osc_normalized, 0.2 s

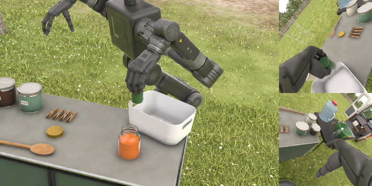R 435 41 238, 0 0 -100, 100 0 0, 96, tips 15 -12 123, 21 106 124, 4 106 125, -13 107 122, -28 104 102. L 322 544 179, 0 0 -100, -98 -21 0, 34, tips 15 -21 124, 21 -71 125, 4 -69 125, -12 -65 122, -28 -67 109. Camera 862 1426 732, -46 -74 -49, -86 50 6

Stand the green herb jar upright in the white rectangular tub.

[-0.003, 0.000, 0.001, 0.000, 0.000, 0.000, -1.00, 0.000, 0.000, 0.000, 0.000, 0.000, 0.000, 0.000, 0.000, 0.000, 0.000, 0.000, 0.000, 0.000, 0.000, 0.000, -0.225, 0.181, 0.003, 0.002, 0.002, -0.007, 0.60, 0.000, 0.000, 0.000, 0.000, 0.000, 0.000, 0.000, 0.000, 0.000, 0.000, 0.000, 0.000, 0.000, 0.000, 0.000]
